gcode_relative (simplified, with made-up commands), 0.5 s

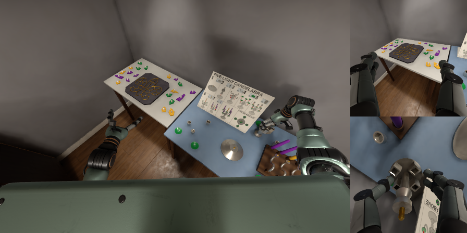R 462 -614 890, -1 0 -100, -13 99 0, 62, tips 0 -40 145, 12 39 146, -12 39 146. L 452 243 1062, 96 -8 -25, -12 -98 -17, 126, tips 0 75 145, 12 -74 147, -12 -74 147. Base. Camera 122 -3 1567, 54 -1 -84, -2 -100 0

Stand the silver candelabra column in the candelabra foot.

T1 G91 G1 X-0.1 Y-0.2 Z-1.6 A0.0 B0.0 C0.0 S51.9
T1 M100 (thumb) 0.0 4.8 -0.2
T1 M100 (index) 0.0 -5.7 0.0
T1 M100 (middle) 0.0 -5.7 0.0
